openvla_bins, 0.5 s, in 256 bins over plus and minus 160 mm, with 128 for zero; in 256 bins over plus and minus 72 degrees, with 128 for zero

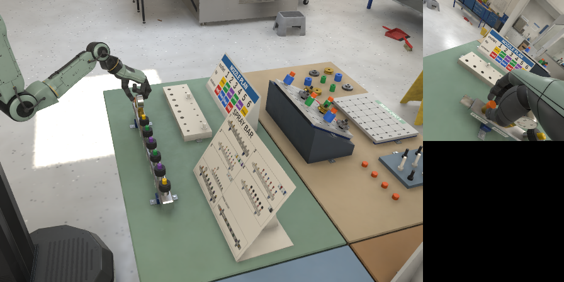R -317 -187 1627, -2 78 62, 95 -18 25, 19, tips 19 38 148, 31 75 149, 7 76 149, -13 52 68. Base. Camera 977, 3 -79 -61

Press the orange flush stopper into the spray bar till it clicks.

128 115 117 128 128 128 92 128 119 128 128 137 128 128 136 128 128 126 137 128 128 128
